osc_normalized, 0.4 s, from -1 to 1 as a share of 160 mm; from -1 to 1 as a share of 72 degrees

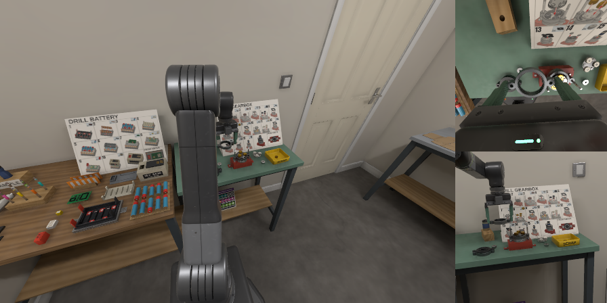R 564 -183 987, 0 0 -100, 9 -100 0, 96. Base. Camera -84 -23 1427, 78 -21 -59, -26 -97 0

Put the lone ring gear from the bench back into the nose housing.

[-0.141, -0.411, 0.157, 0.000, 0.000, 0.000, -0.57, 0.000, 0.000, 0.000]
